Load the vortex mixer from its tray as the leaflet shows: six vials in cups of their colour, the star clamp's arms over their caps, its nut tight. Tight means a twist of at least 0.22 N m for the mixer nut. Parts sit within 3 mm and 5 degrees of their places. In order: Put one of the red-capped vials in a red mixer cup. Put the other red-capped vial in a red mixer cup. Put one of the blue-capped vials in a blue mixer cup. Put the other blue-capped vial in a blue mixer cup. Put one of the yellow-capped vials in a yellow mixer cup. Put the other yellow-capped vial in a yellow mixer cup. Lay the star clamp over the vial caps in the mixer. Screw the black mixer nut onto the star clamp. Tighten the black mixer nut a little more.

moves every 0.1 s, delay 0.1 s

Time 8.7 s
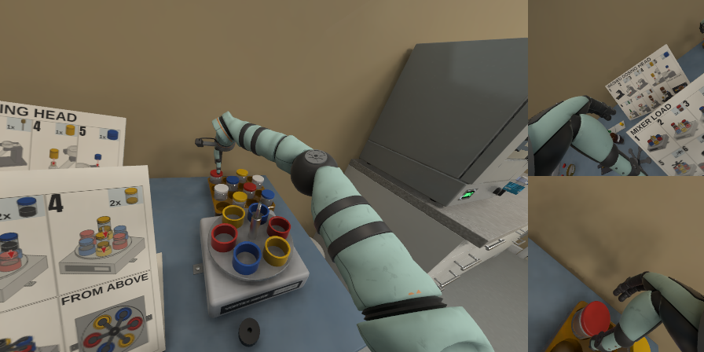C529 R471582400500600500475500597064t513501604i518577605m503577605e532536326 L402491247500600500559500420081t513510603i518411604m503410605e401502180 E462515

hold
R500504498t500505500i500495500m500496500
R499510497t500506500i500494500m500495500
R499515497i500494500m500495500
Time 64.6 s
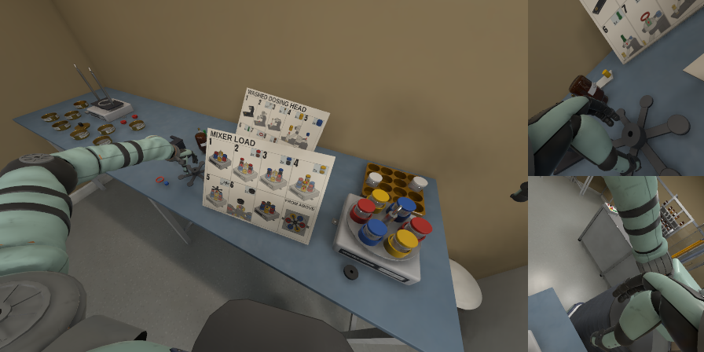C547 R585551278498600502477502403058t513504605i517574606m504575606e623517239 L416635392500600500477500403057t512496605i518426605m504425605e395560305 E513542

L504510503i500505500m500505500
L502512501t500496500i500505500m500505500
L501510500t500496500i500505500m500505500
L500507499t500496500i500505500m500505500
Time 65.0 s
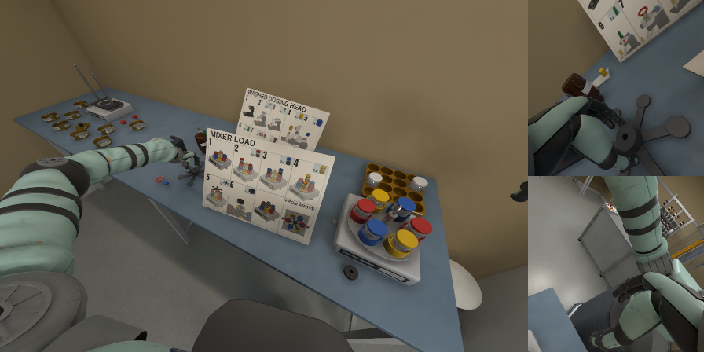C547 R585551278498600502477502403058t513504605i517574606m504575606e623517239 L417640394500600499477499403045t513490605i518433605m504432605e398564307 E513542

L500504498501501500500t500496500i500505500m500505500
L500500499t500496500i500505500m500505500
Lt500496500i500505500m500504500
Lt500496500i500506500m500504500
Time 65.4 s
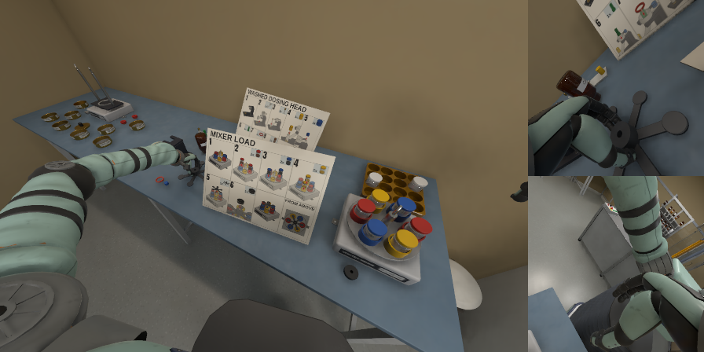C547 R585551278498600502477502403058t513504605i517574606m504575606e624517239 L417642394500600500477500403034t513485605i518439605m504438605e398566307 E514542

Lt500499500i500501500m500504500
L500497499t500501500m500504501
L500491498m500504500
L500484498t500494499i500505499m500500499
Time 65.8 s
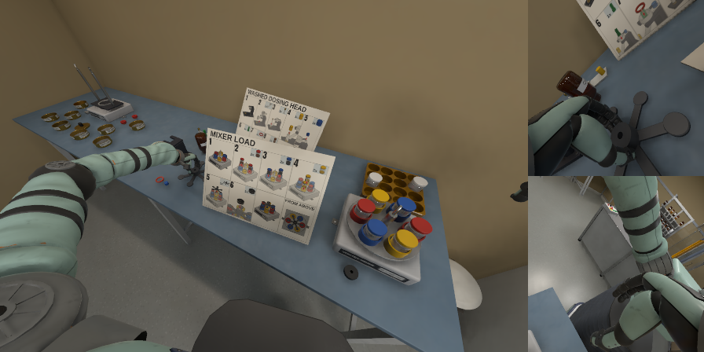C547 R585551278498600502477502403058t513504605i517574606m504575606e623517239 L417642394500600500477500403032t512486605i518440606m504442606e398565307 E513542

L500480498t501486497i500509498m500501498
L501480498t501488498m500501499
L501480499t501491499i500506499m500503500
L500481499t499503501i500498501m500500501e499488501
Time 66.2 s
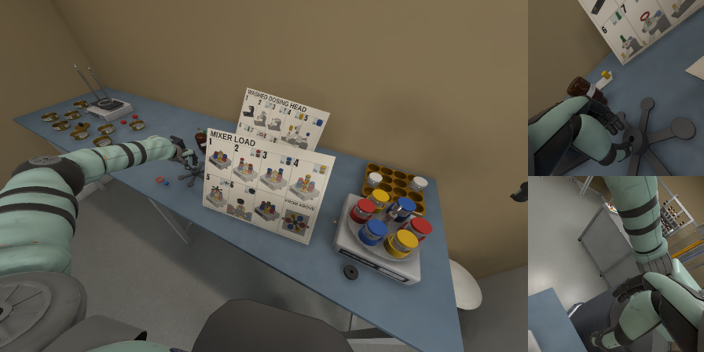C547 R585551278498600502477502403058t513504605i517574606m504575606e624517239 L417634394500600500477500403016t513474603i518448604m504444604e395560306 E514542

L500481499t499501502i500500502m500503501
L501480499t499500501i500501501m500504500
L501485498t500497500i500504500m500504500
Lt500495500i500506500m500505500
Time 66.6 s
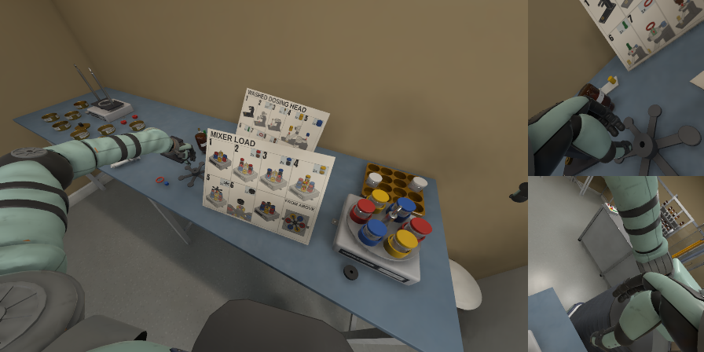C547 R585552278498600502477502403058t513504605i517574606m504575606e624517239 L417627394500600500477500403014t513475604i518449605m504448605e394555305 E514542

L500498499
Lt500496500i500505500m500504500
Lt500496500i500506500m500505500
Lt500496500m500505500
